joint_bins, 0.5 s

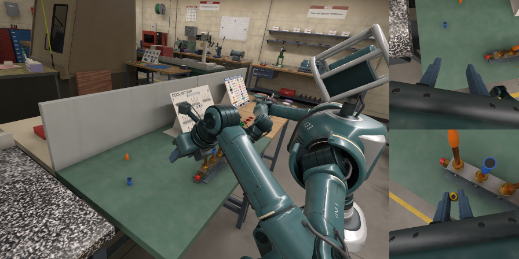R joints 85 13 -88 122 -127 80 70, 372 89 117, 44 38 -81, 65 -76 0, 16. L joints 137 98 -105 119 -82 82 4, 399 408 266, 59 -21 -78, -34 -94 -1, 50. Torso joints 371. Base. Camera 116 833 586, 46 -78 -42, -83 -54 10

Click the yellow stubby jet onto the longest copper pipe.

155 152 160 130 167 162 145 1 134 129 122 128 127 128 128 115 129 128 128 128
